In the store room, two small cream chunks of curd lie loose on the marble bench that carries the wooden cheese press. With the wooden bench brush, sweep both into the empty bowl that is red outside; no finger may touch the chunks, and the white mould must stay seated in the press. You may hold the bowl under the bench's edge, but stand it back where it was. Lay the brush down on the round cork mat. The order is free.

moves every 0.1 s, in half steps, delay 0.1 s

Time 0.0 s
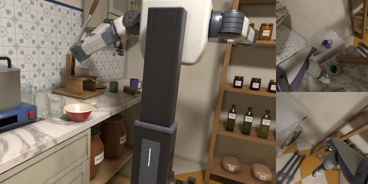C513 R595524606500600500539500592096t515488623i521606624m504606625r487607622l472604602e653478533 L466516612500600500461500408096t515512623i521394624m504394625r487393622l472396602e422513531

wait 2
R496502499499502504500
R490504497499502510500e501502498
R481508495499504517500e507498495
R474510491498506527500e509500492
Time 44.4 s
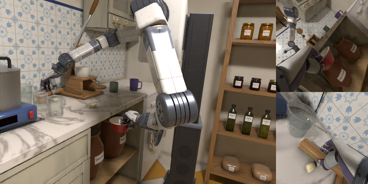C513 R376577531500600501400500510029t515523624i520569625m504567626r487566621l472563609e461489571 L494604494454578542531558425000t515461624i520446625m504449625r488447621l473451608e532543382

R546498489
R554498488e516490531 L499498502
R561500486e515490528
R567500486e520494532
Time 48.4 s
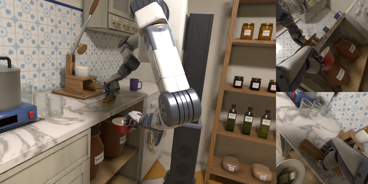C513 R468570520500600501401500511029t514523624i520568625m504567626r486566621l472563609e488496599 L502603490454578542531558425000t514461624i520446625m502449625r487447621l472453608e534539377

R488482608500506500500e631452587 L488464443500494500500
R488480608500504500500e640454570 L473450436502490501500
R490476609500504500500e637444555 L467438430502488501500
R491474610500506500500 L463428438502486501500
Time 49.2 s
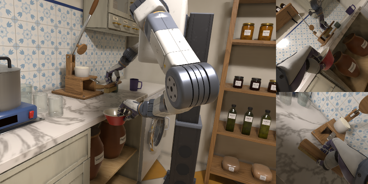C513 R464560565500600500402500518029t514523624i520568625m504567626r486566621l472563609e542476618 L490579466449579535542558430000t514461624i520447625m502449625r487447621l472453608e535519357

R488470608502506501500 L417450475500484500500
R481474604500506500500 L410466477500484500500
R472476605 L405478480502484501500
R465480604500504500500 L402492483500484503500
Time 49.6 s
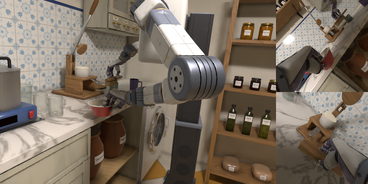C513 R461555588500600500402500522029t514523624i520568625m504567626r486566621l472563609e555475616 L472570461446579529550558435000t514461624i520447625m502449625r487447621l472453608e534519357

R459482602502506501500 L404502487500486503500
R453490599 L422508490
R447496597500504500500t502539484m501487495r501493497l499499500 L444506492500496500500
R446506593500506500500 L471504494
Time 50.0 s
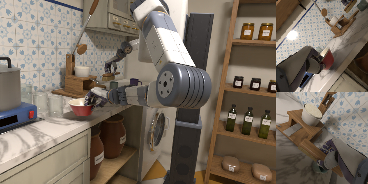C513 R452552609500600500403500525029t514523624i520568625m504567626r486566621l472563609e551474617 L454571458443578525554559439000t514461624i520447625m502449625r487447621l472453608e527524358

R443512590 Lt497466482i499522489l505501499
R441522589502504501500e427498509
R439530588502506501500e417498503 Le497500500
R436536585 L500500500
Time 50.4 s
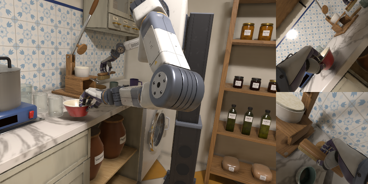C513 R439555628500600500404500528029t515523624i520568625m504567626r487566621l471563609e536474618 L452571457443579524554558440000t514462624i521447625m502449625r487447621l472453608e526524358

R437542581500504500500
R441540573
R448538568503502500500
R461530553
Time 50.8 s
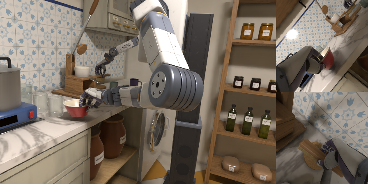C513 R426563645500600499405500531029t515523624i520568625m504567626r487566621l471563609e518479616 L451571457443579524554558439000t514462624i521447625m502449625r487447621l473453608e525524358

R473520535r501494498l501500500
R489510517
hold
hold
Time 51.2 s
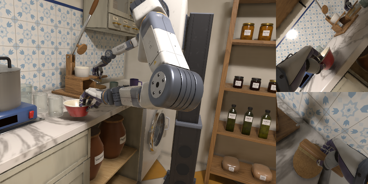C513 R421567651500600500405500531029t515523624i520568625m504567626r487566621l472563609e512483614 L451571458443579524554558439000t514462624i521447625m502449625r487447621l473453608e525524358

hold
R502506501 L502504501
R500512503 L502510501
R502520501 L502516501502498501500
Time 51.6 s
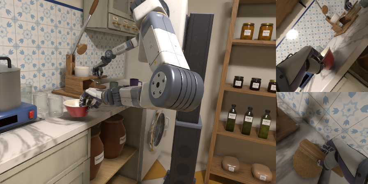C513 R422568652500600500405500531029t515523624i520568625m504567626r487566621l472563609e512484614 L452572458443579524554558439000t514462624i521447625m502449625r487447621l473453608e526525359

R503524503 L502518501
R503524503498500499500 L503520503
R502520501 L502518501
R500516500 L500512500
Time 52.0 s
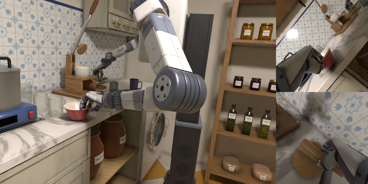C513 R422573652500600500405500531029t515523624i520568625m504567626r487566621l472563609e510488613 L452576458443578524555559440000t514462624i521447625m502449625r487447621l473453608e529527361

R500510500 L500506500
L500502500
Rt502530490i500483495m500490496r500496498l500499500 Lt498474488i498516493m503510494l503501499
Rt500511498i500494499m500497499r500498500 L500500500t498491497i499506498m501503498r500501500l501500500
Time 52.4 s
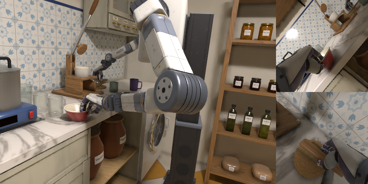C513 R422575652500600500405500531030t515523624i520568625m504567626r487566621l472563609e510488612 L452577458442578524555559440000t514462624i521447625m502449625r487447621l472453608e529527362

Rt500499500i500501500m500501500r500501500l500501500 Lt500501500i501499500m500499500r500499500l500499500
Rt500497500i500503500m500503500r500503500l500504500 Lt500503500i502497500m499497500r500496500l500497500
Rt500496499i500505500m500505500r500505500l500506500 Lt500504500i501495500m499495500r500495500l500494501
Rt500488499i500514499m500514499r500513500l499516501 Lt500514500i501485500m499483501r500485501l499482502
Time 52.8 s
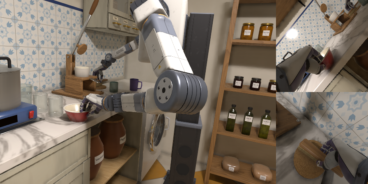C513 R422575652500600500405500531037t515519624i520572626m504570626r487569621l472567609e510488612 L452577458442578524555559440006t514465624i521443625m501446625r486443622l472451608e529527362

Rt500491500i500510500m500511500l500516500 Li501487500m500488500r499488501l500482501
Rt500495500i500505500m500506500r501508500 Lt501507500i500492500m502491500r500492500l501486500
Rt500501500 Lm502497500r501498499l501492500
Rt500502500 Lm503498500
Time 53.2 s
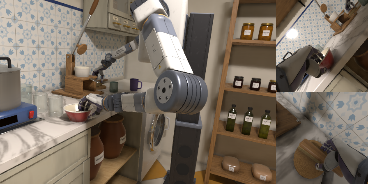C513 R422575652500600500405500531055t515511624i520581625m504581626r487580621l472582609e510488612 L452577458442578524555559440029t515476624i521431626m502433625r486432622l472433609e529527362

Rl501501500 Lt500499500l500497500
hold
hold
R500492500 L501490498
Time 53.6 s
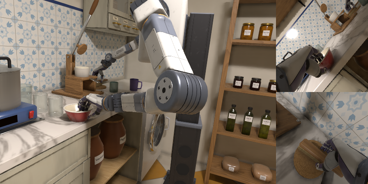C513 R422575652500600500405500531053t515513624i520581625m504580626r488580621l473583609e510488612 L452577458442578524555559440029t515475624i521431626m504432625r487431621l472429609e529527362

R500482500 L504480495
R503464500r500501500 L508466491498500499500
R505450494e522460511 L506454487498500496500
R511436483e534448515 L494450482496500489500
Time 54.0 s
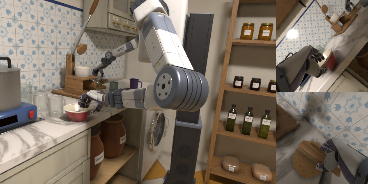C513 R423568652500600500405500531053t515513624i520581625m504580626r488581621l473583609e512484614 L453571456443579524555558440029t515475624i521431626m504432625r487431621l472429609e527523358

R519430471 L481456482493500484500
R526424459 L464466483488502474500
R531420450 L456474484486502467500
R534422450 L453478484484502463500
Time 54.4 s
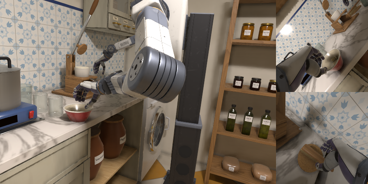C513 R428552644500600500405500531053t515513624i520581625m504580626r488581621l473583609e525474617 L447563452458589518563543436029t515475624i521431626m504432625r487431621l472429609e506514349

R531428453 L455480485484500463500
R525444464 L459474487484500463500
R516464474 L469470487484500463500
R507484488 L476462488486502464500
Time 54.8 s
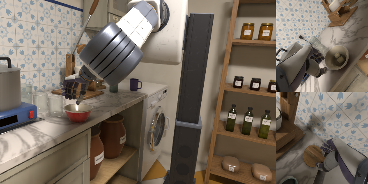C513 R433540636500600500405500531053t515513624i520581625m504580626r488581621l473583609e536471618 L439558449483598507571517432029t515475624i521431626m504432625r487431621l472429609e487506349

L481456489487502468500
L488460490491500479500
L495470493495500488500
L498484496498500493500
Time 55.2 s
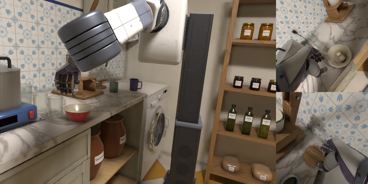C513 R433539635500600500405500531053t515513624i520581625m504580626r488581621l473583609e536471618 L437551446499600500572501431029t515475624i521431626m504432625r487431621l472429609e479502349

hold
hold
hold
hold
hold
